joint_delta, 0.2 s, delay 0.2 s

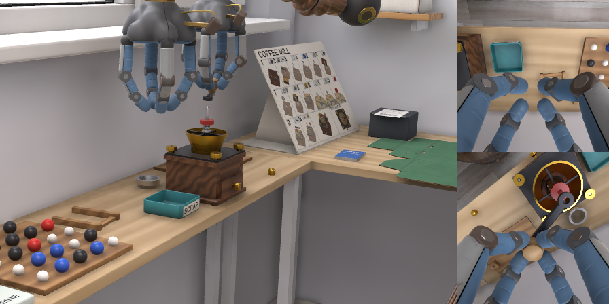R joints 28 33 -73 103 34 -110 52, 575 -7 232, 0 0 -100, 100 5 0, 21, tips 0 -20 178, 20 0 178, 0 21 178, -21 0 178. L joints 60 74 -113 112 66 -76 6, 573 281 229, 0 1 -100, -62 79 0, 25, tips 0 22 179, 22 0 179, 0 -22 179, -22 0 179. Torso joints 544. Camera 8 1529 461, 31 -92 -23, -94 -33 4

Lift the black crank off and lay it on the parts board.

R607461468474461543465485t500520488i473500482m499471482r528499483 L500501500501500500500500t500500500i500500500m500500500r499500500 T499
